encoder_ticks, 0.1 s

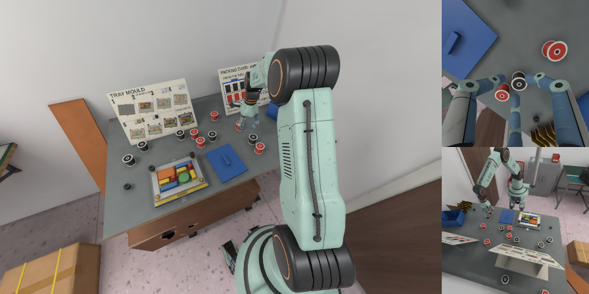R joints 21 35 83 4 55 49, 521 -198 955, -1 1 -100, 32 -95 -1, 39, tips 0 -28 146, 24 14 146, -24 14 146. Torso joints 278. Base. Head -25 52. Camera 41 178 1521, 56 -26 -79, -42 -91 0
2282,2445,2995,2091,2677,2602,39,0,-28,146,24,14,146,-24,14,146,278,0,0,2048,1764,2639

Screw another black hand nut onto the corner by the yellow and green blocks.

2348,2474,2964,2098,2679,2593,40,0,-28,146,24,14,146,-24,14,147,278,0,0,2048,1764,2638
